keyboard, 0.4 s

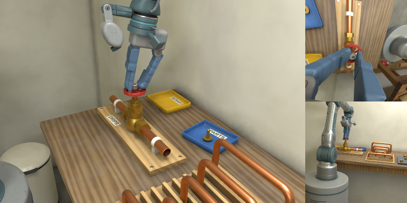R -52 303 681, -20 98 -8, -94 -22 -27, 16. Camera 458, 0 46 89, 100 0 0

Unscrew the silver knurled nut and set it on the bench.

> d6 s4 k1 q50 x16
